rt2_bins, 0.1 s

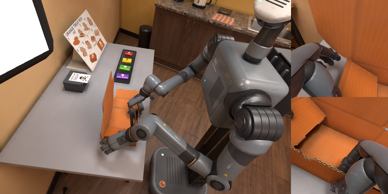R 422 -58 23, -19 31 -93, 98 9 -17, 0, tips 17 27 122, 23 40 121, 6 41 120, -12 45 119. L 509 131 70, 22 -47 -85, -76 -63 15, 96, tips 15 10 121, 29 -106 123, 6 -107 124, -18 -107 121. Base. Camera 417 525 804, -4 -69 -73, -99 -7 12

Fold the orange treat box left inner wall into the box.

0 128 128 128 128 128 128 255 128 128 128 128 128 128 128 128 128 128 128 128 128 128 128 128 128 128 0 129 128 128 128 128 128 128 128 128 128 128 128 128 128 128
